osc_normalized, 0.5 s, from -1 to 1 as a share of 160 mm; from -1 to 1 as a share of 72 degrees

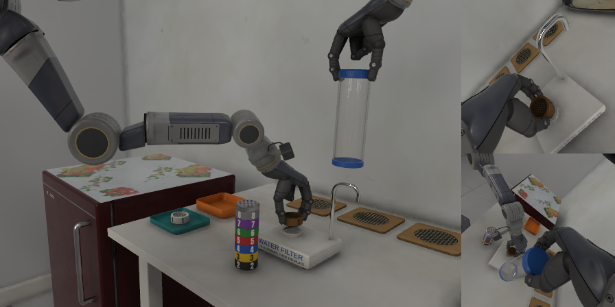R 592 -219 399, -1 0 -100, 2 100 0, 52, tips 15 13 124, 24 79 125, 6 80 126, -10 43 56, -22 42 51. L 593 -87 79, -1 -4 -100, -98 21 0, 39, tips 15 -20 124, 24 -74 125, 6 -74 125, -10 -42 56, -22 -42 51. Base. Camera -76 -592 388, 67 72 -19, 73 -68 1

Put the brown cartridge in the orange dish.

[0.000, 0.000, 0.000, 0.000, 0.000, 0.000, 0.24, 0.000, 0.000, 0.000, 0.000, 0.000, 0.000, 0.000, 0.000, 0.000, 0.000, 0.000, 0.000, 0.000, 0.000, 0.000, 0.077, 0.419, 0.023, 0.000, 0.000, 0.000, 0.50, 0.000, 0.000, 0.000, 0.000, 0.000, 0.000, 0.000, 0.000, 0.000, 0.000, 0.000, 0.000, 0.000, 0.000, 0.000, 0.000, 0.000, 0.000]
